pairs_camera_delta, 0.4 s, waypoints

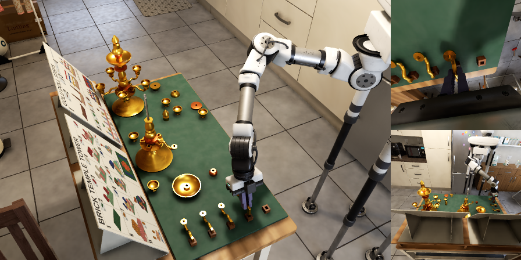R 170 247 1147, 14 87 47, 91 -30 29, 9. Base. Camera 1058, -1 -71 -71

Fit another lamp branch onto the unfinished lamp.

position x=-92 y=-111 z=+22 rotation rx=+1.4 ry=+16.4 rz=+16.5 grip=-9 | base forward=+0 left=+0 turn_left=+0.0
